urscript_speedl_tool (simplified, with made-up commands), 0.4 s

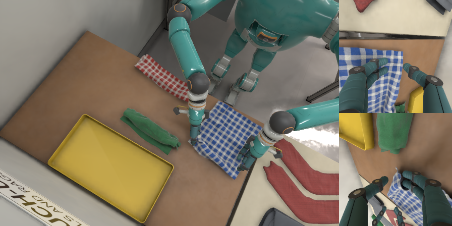R 150 810 172, 6 80 -60, 22 57 79, 30, tips 0 -24 146, 12 23 147, -12 23 147. L 330 812 78, -26 86 -44, -43 -51 -74, 33, tips 0 25 146, 12 -24 147, -12 -24 146. Base. Camera 1669, 6 95 32, 100 -7 0

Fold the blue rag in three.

right: speedl(in_tool([0.006, -0.017, -0.062, 0.00, 0.00, 0.00]), a=5)
right: rq_move(175)
right: set_thumb([0.000, -0.005, 0.000])
right: set_index([0.000, 0.005, 0.000])
right: set_middle([0.000, 0.005, 0.000])
left: speedl(in_tool([0.005, 0.022, -0.055, 0.02, 0.00, 0.00]), a=5)
left: rq_move(175)
left: set_thumb([0.000, 0.003, 0.000])
left: set_index([0.000, -0.003, 0.000])
left: set_middle([0.000, -0.003, 0.000])
set_base([0.000, 0.000, 0.000])
